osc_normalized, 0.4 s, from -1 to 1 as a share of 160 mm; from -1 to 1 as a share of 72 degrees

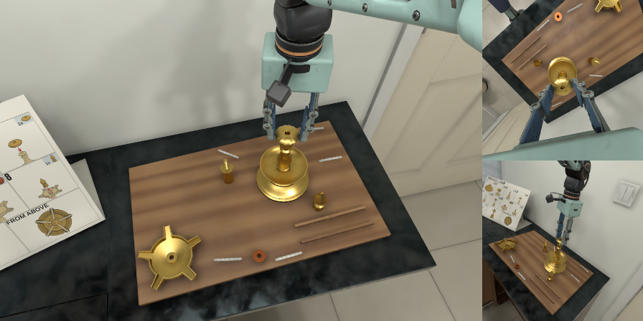R 563 4 196, 1 1 -100, 27 96 1, 46. Base. Camera 206 119 657, 55 -4 -83, -14 -99 -5

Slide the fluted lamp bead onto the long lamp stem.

[-0.001, 0.001, -0.058, 0.000, 0.000, 0.000, 0.51, 0.000, 0.000, 0.000]
